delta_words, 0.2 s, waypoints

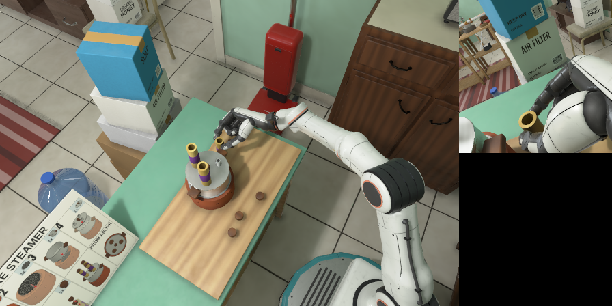R -80 977 612, -71 55 -44, -52 1 86, 14, tips 21 41 177, 22 91 178, 9 62 105, -14 57 94, -30 55 85. Camera 1090, -5 87 50, 100 5 0

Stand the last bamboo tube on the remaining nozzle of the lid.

R up 2 close 14t502521494i502484494m500499495r500500496l501500496
